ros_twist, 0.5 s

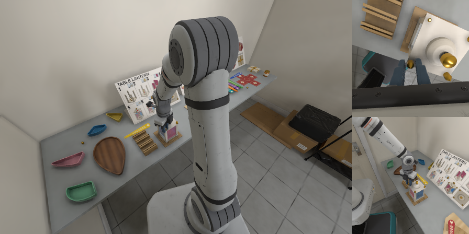R 467 76 140, 0 0 -100, 77 -64 0, 19. Base. Head -14 47. Camera 1 131 736, 66 -17 -73, -24 -97 0

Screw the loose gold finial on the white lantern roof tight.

twist: {linear: {x: 0.001, y: 0.000, z: 0.002}, angular: {x: 0.00, y: -0.01, z: 1.85}}
gripper: {position: 0.019}
cmd_vel: {linear: {x: 0.000, y: 0.000}, angular: {z: 0.000}}
head: {pan: 0.00, tilt: 0.00}
